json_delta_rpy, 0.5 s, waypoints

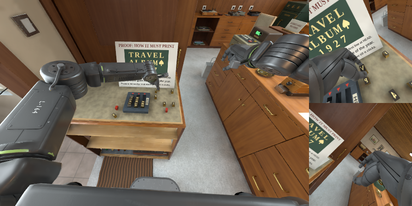R 545 -268 316, 47 0 -88, 88 0 47, 19, tips 12 18 104, 13 61 105, 6 37 63, -9 34 55, -18 33 50. L 632 2 99, -5 -24 -97, -100 -6 6, 8, tips 13 -25 104, 13 -54 105, 6 -38 53, -9 -35 47, -18 -35 43. Base. Camera 131 2 537, 64 3 -76, 5 -100 0

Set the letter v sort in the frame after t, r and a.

{"right": {"rotation": {"roll": -0.1, "pitch": 0.0, "yaw": 0.0}, "grip": 0.24, "thumb": {"thumb_x": 0.1, "thumb_y": -0.1, "thumb_z": 0.0}, "index": {"index_x": -0.3, "index_y": 0.2, "index_z": -0.1}, "middle": {"middle_x": 0.0, "middle_y": 0.1, "middle_z": 0.1}, "ring": {"ring_x": 0.0, "ring_y": 0.0, "ring_z": 0.1}, "little": {"little_x": 0.7, "little_y": 0.1, "little_z": -0.4}}, "left": {"position": {"x": -20.8, "y": 34.8, "z": 2.6}, "rotation": {"roll": -3.0, "pitch": 0.1, "yaw": -37.5}, "grip": 0.00, "thumb": {"thumb_x": 1.9, "thumb_y": -15.9, "thumb_z": -5.2}, "index": {"index_x": 2.5, "index_y": 16.1, "index_z": -5.2}, "middle": {"middle_x": 0.0, "middle_y": 0.0, "middle_z": -0.1}, "ring": {"ring_x": 0.3, "ring_y": 0.2, "ring_z": 0.3}, "little": {"little_x": 0.5, "little_y": 0.5, "little_z": 0.3}}, "base": {"forward": 0.0, "left": 0.1, "turn_left": 0.0}}
